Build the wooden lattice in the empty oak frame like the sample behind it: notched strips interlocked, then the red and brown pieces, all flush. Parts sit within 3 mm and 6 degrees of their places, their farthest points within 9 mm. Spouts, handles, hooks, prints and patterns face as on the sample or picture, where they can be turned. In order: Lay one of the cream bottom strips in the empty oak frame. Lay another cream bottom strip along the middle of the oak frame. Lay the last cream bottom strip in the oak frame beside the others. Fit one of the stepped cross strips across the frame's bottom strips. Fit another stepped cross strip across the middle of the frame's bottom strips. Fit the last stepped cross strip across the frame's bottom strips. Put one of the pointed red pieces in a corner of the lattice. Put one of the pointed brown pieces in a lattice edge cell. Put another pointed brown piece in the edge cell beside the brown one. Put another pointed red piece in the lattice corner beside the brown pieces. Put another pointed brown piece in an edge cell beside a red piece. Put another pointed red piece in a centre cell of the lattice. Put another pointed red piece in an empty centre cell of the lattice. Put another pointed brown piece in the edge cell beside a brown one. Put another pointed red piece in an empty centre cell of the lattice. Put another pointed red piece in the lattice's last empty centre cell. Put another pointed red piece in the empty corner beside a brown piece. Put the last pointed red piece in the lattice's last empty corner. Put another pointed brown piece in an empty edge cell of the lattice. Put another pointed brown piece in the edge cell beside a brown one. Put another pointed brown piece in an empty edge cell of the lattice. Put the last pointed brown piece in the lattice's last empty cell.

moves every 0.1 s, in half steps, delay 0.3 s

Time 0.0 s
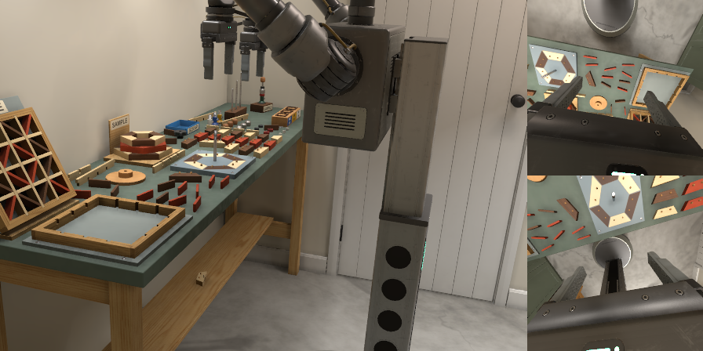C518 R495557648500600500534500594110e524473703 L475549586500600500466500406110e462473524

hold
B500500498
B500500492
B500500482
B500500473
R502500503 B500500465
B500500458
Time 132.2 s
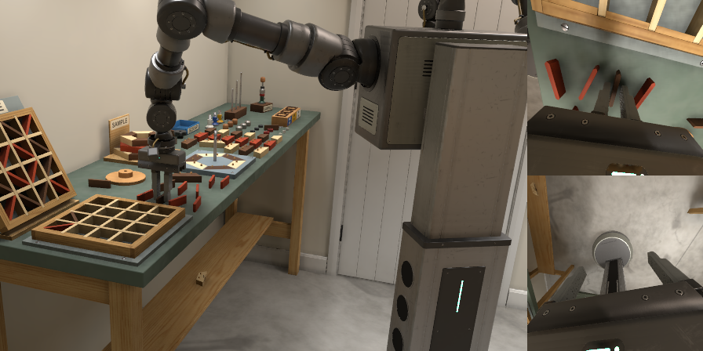C518 R625557661500600500599500517110e687473664 L441628577500600500405500530017e458509543

hold
L500494500
L500468500
L498442497500502500500
L486432485500508500500
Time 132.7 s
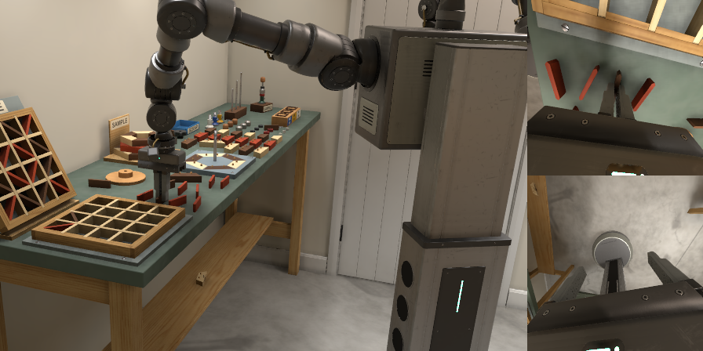C518 R625557661500600500599500517110e687473664 L441628577500600500405500530006e458509543

L473442472498516501500
L456464462498526501500
L445486452497534502500
L438498445497538502500
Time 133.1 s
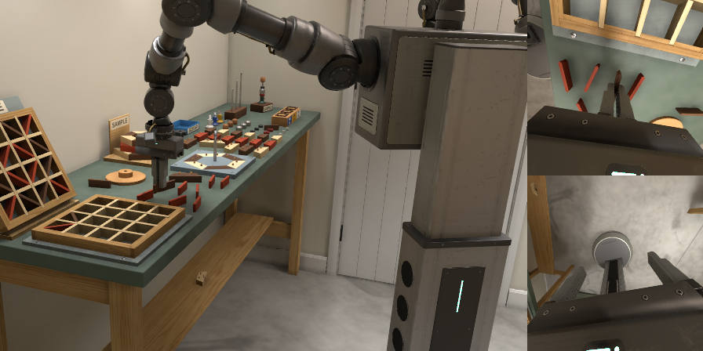C518 R626557661500600500599500517110e687473664 L439617575500600500406500534006e461502540

L436500441495538503500
L435498440496538505500
L436496441498540504500
L434496442498540504500
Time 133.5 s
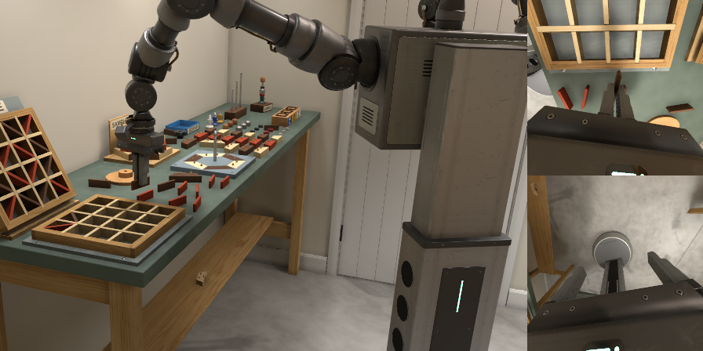C518 R625557661500600500599500517110e687473664 L428614565498600498416500555006e463498540

L435498444495540503500
L445500452495538503500
L456502462498534504500
L466508470498524504500
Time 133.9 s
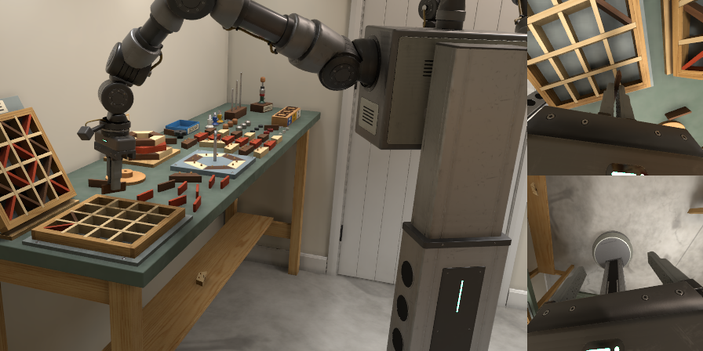C518 R626557661500600500599500517110e687473664 L415613553495600497435499576006e462499541

L472512475499514503500
L481520481498506501500
L489524490
L495518496
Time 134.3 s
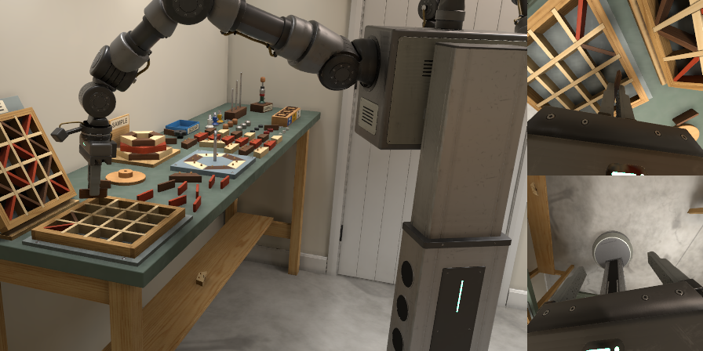C518 R625557661500600500599500517110e687473664 L406615545493600496452500588006e460502543

hold
hold
hold
hold
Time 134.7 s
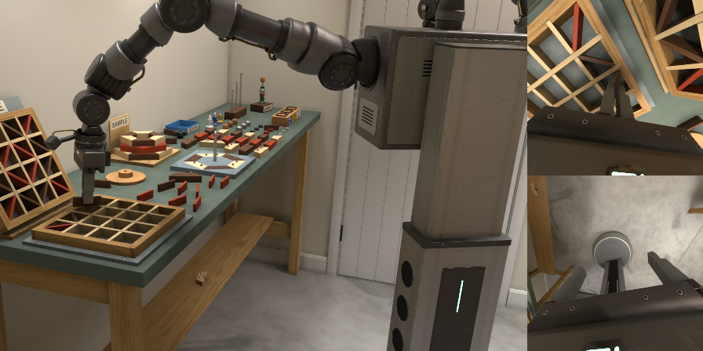C518 R625557661500600500599500517110e687473664 L404619543492600496454500589006e459506544

hold
L500506500
L502510499
L504510500501498497500
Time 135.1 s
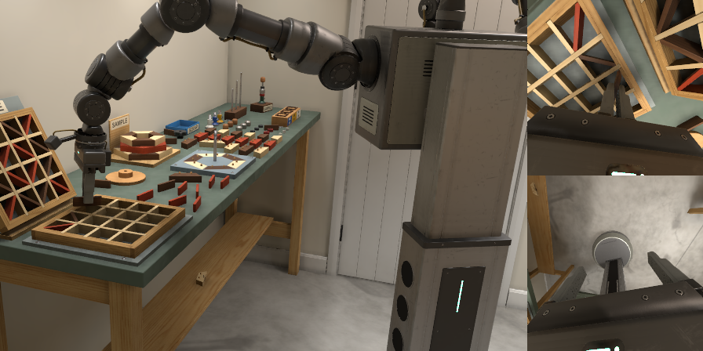C518 R626557661500600500599500517110e687473664 L404618543492600496453500589006e459506544

L507506503
L505506504502500496500
L501508502505502492500
L500510500505500492500
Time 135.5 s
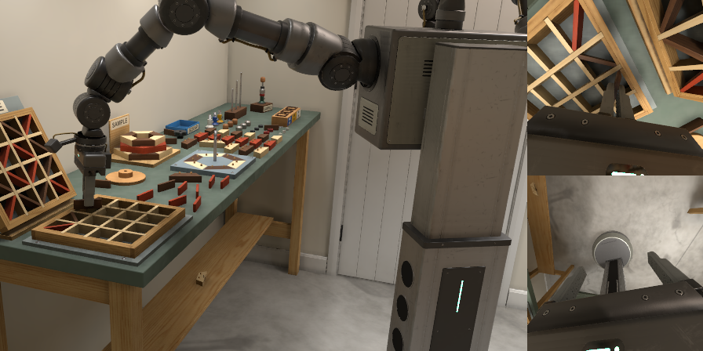C518 R625557661500600500599500517110e687473664 L404620543493600496453501588006e458507544

L500512500503500493500
L500514500502500496500
L500516500502500496500
L500518500502500496500
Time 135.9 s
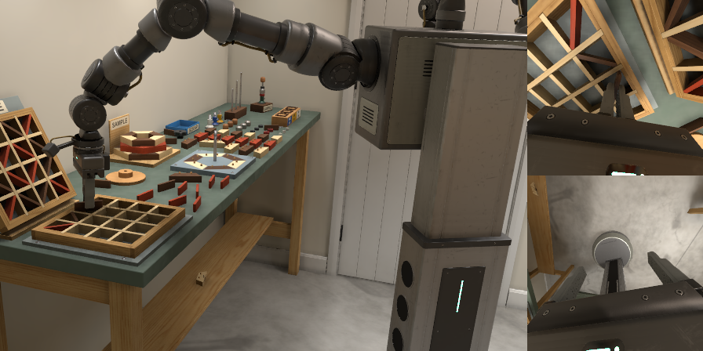C518 R626557661500600500599500517110e687473664 L405621543498600498453501588006e457509544

L500518500
L500516500
L500516500
L500514500
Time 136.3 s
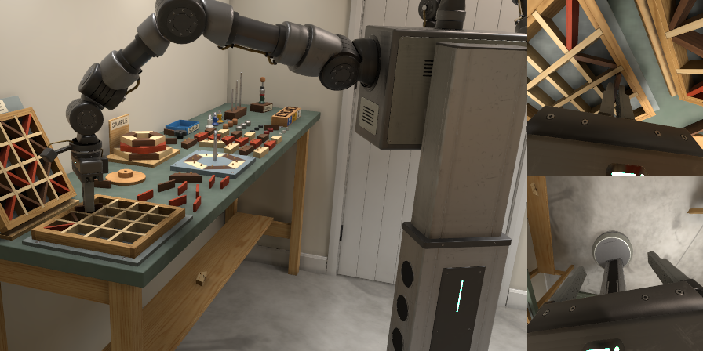C518 R626557661500600500599500517110e687473664 L404624543500600500453500588006e456512544

hold
hold
L500500500
hold
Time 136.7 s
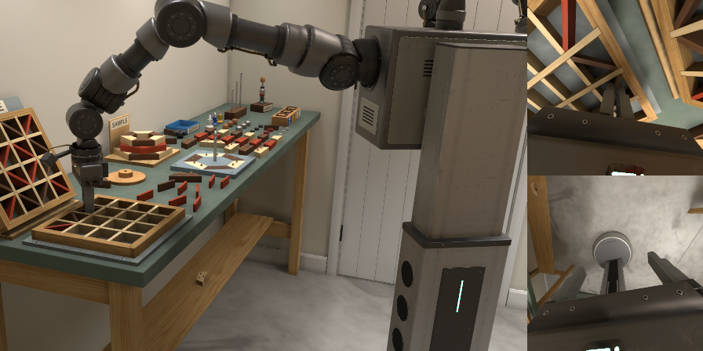C518 R626557661500600500599500517110e687473664 L404626543500600500453500588006e456514545

hold
hold
L500502500500500500510
L500502500500500500509
hold
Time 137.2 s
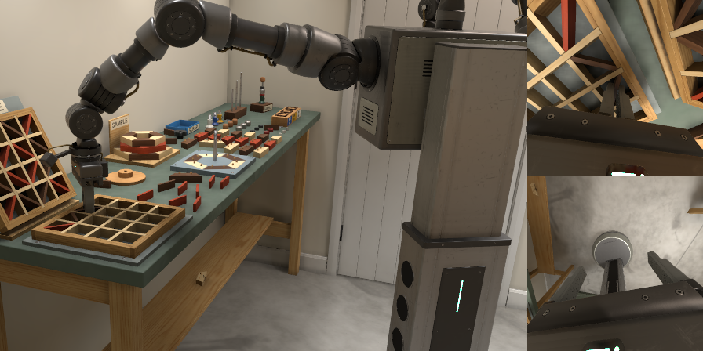C518 R625557661500600500599500517110e687473664 L404626543500600500453500588006e456514545

hold
L500492500
L501468502
L507448507500498500500
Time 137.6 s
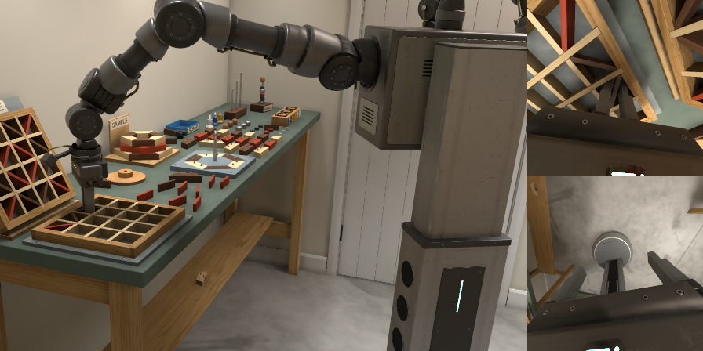C518 R625557661500600500599500517110e687473664 L404626543500600500453501588015e456514545

L521450529500486500500
L537468554500476500503
L549486573500468500500
L556496583500462500500
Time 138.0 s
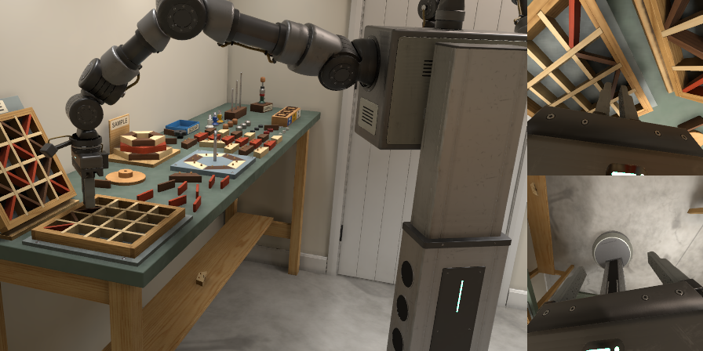C518 R625557661500600500599500517110e687473664 L405619545500600500452500588015e457510544

L559500588502460499500
L558500586502462499500
L556500583500462500500
L550502575500464500500
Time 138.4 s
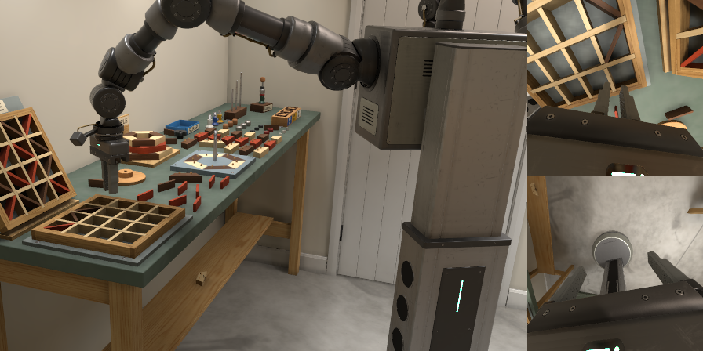C518 R625557661500600500599500517110e687473664 L415617560500600500432500574018e460503543

L542508561500470500500
L528514544502480499500
L517520527502490499500
L511520514500496500500
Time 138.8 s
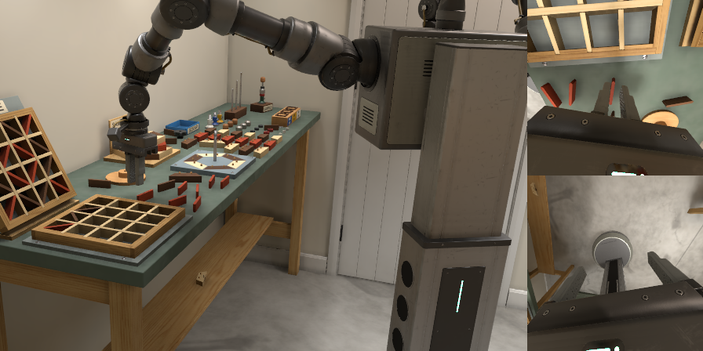C518 R626557661500600500599500517110e687473664 L426617576500600500416500554018e459503544

L506514506
hold
hold
L500502500
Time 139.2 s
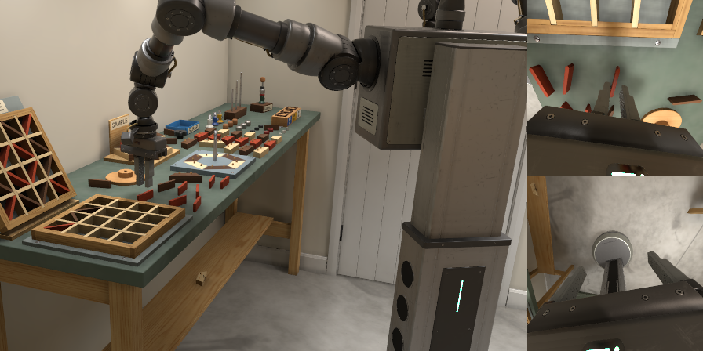C518 R625557661500600500599500517110e687473664 L429620581500600500412500548018e458507545

L500512500
L500526500
L500534500
L500532500500500500482
L500520500
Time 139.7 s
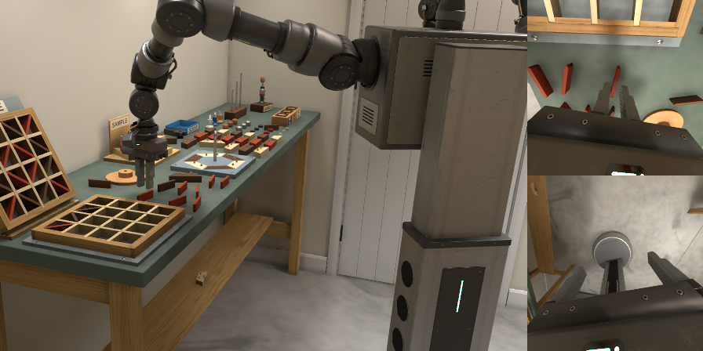C518 R626557661500600500599500517110e687473664 L430622581500600500412500548018e457508546

hold
hold
hold
hold
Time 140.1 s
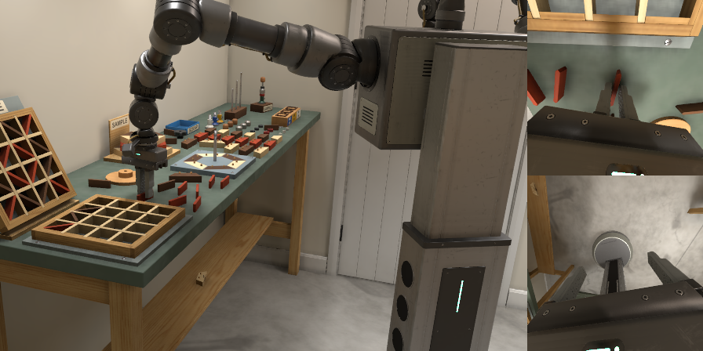C518 R625557661500600500599500517110e687473664 L429628581500600500412500548007e456512547

hold
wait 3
L502494499
L502468499
L500434500
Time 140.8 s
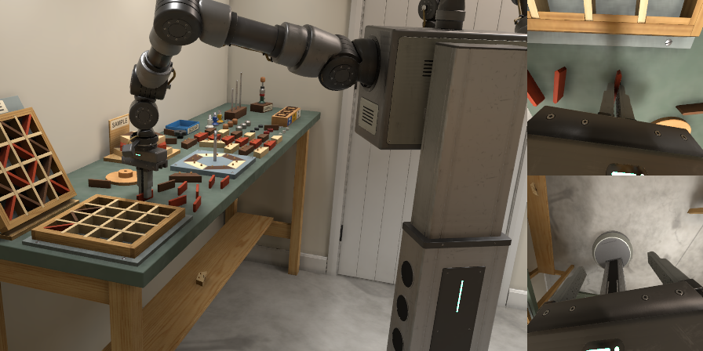C518 R625557661500600500599500517110e687473664 L429628581500600500412500548006e456512547

L500404500
L501392497502498499500
L490402485502484499500
L473424470503466498500
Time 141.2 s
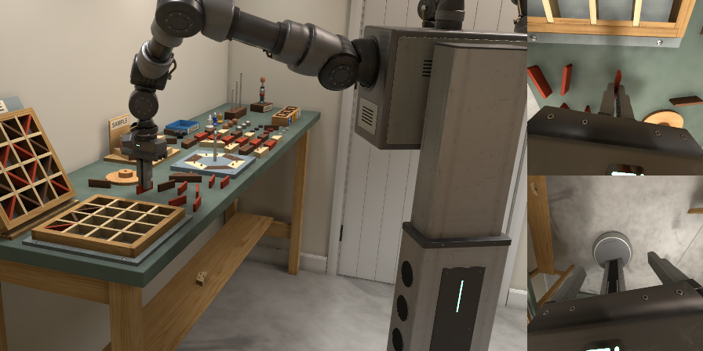C518 R625557661500600500599500517110e687473664 L429619581500600500412500548006e457508546

L453458449506442498500
L441486434507424500500
L435500425507414500500
L436504427507414500500
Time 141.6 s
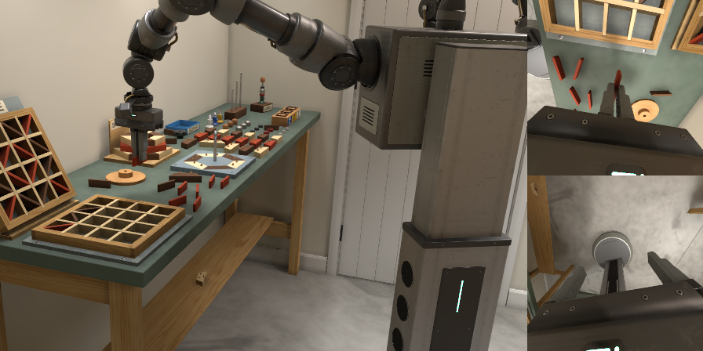C518 R626557661500600500599500517110e687473664 L426601577500600502406499533006e464496541

L444518436507422500500
L456536450506438501500
L471564469503464501500
L486582485
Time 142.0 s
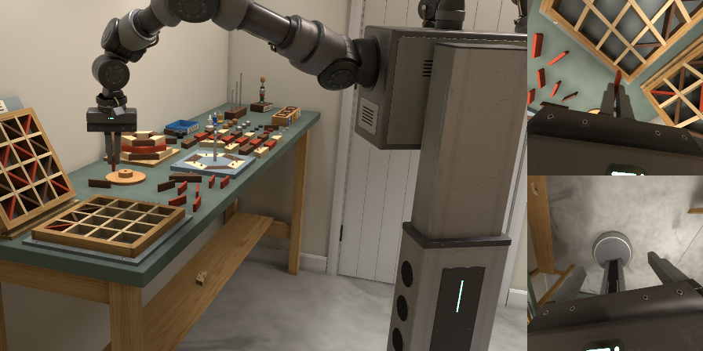C518 R625557661500600500599500517110e687473664 L413601562498600507403500474006e465499534

L496570498498498501500
L500544500
L503520501
hold
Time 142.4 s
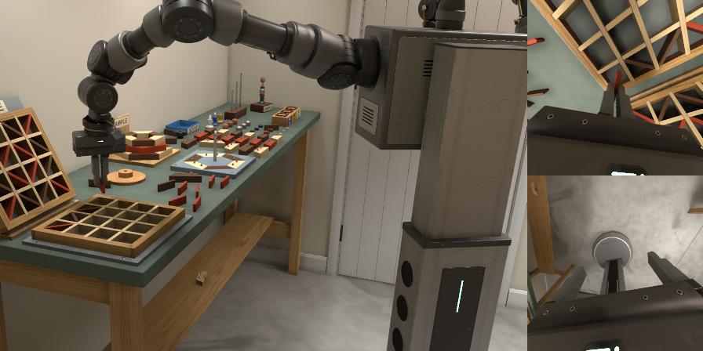C518 R625557661500600500599500517110e687473664 L408614556497600508412501453006e462509532

L502500499
hold
hold
hold
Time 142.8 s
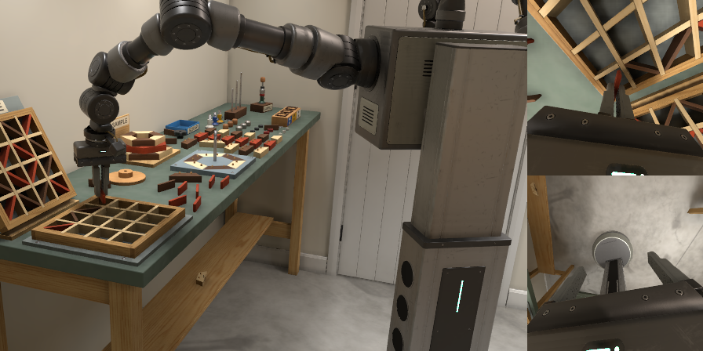C518 R626557661500600500599500517110e687473664 L408618557496600508412500453006e461513533

hold
L500500500
L501506502
L501510502
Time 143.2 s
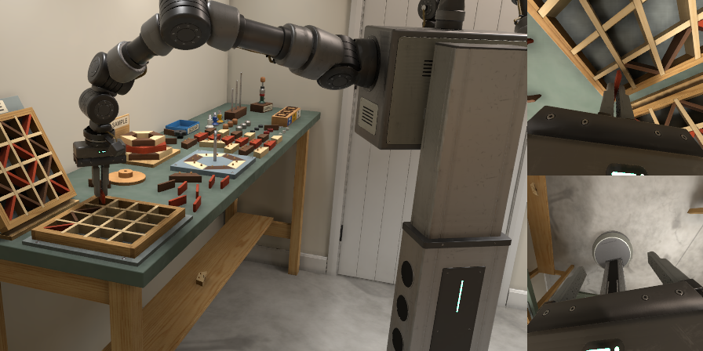C518 R625557661500600500599500517110e687473664 L408618557496600508412500453006e461513533

L502510496499502498500
L503508493498502497500
L502506496495500496500
L500508500492498498500
